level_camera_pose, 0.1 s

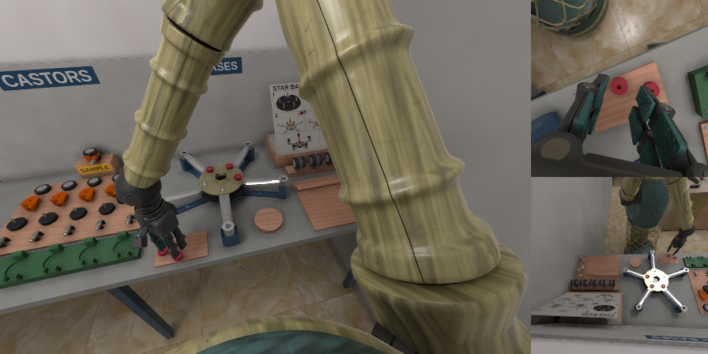R -269 549 330, 1 100 0, -90 1 43, 39. Base. Head -24 42. Camera 625, 0 66 75, 100 0 0
R433637332501600500410501543039 B500500500 E500500

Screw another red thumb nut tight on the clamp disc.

R433640332501600500410501543039 E501500
